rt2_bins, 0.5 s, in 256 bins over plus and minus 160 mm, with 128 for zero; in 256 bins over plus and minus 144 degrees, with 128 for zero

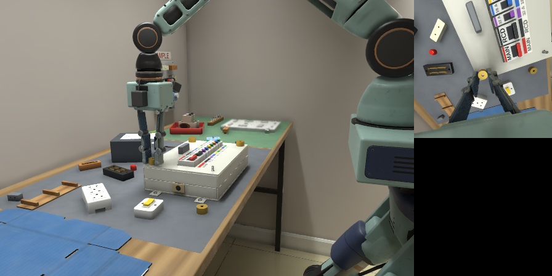R 555 78 870, 1 1 -100, -99 10 -1, 24. Base. Camera 157 722 1093, 35 -91 -23, -93 -36 -2

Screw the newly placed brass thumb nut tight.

0 128 128 128 128 128 72 232 128 128 128
